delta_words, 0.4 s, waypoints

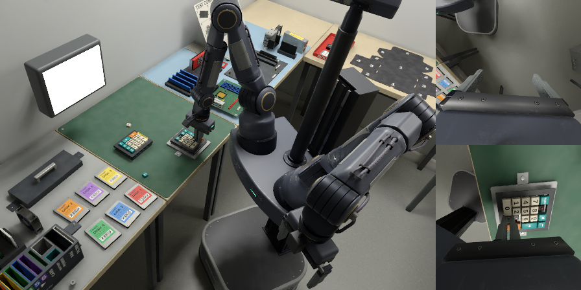R 34 1004 1009, 0 100 0, -85 0 53, 5. L 256 696 352, 0 100 0, 42 0 -91, 110. Base. Camera 1054, 8 71 70, 99 -11 0

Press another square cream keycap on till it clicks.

R up 5 tipaway 0 open 3 L left 1 B500500500
